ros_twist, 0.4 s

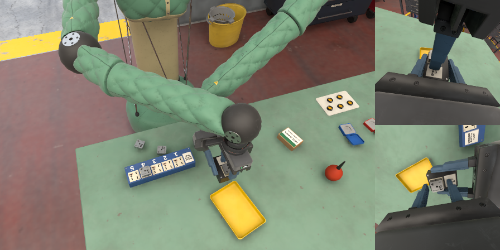R 977 88 131, 0 0 -100, -99 -13 0, 45. L 970 81 113, 93 12 -34, 13 -99 1, 50. Camera 1298 -98 830, -56 12 -82, 20 98 0

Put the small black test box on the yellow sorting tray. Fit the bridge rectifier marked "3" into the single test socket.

right_twist: {linear: {x: -0.001, y: -0.006, z: 0.055}, angular: {x: 0.00, y: 0.00, z: 0.00}}
right_gripper: {position: 0.045}
left_twist: {linear: {x: 0.009, y: 0.004, z: -0.005}, angular: {x: 0.00, y: 0.00, z: -0.02}}
left_gripper: {position: 0.040}
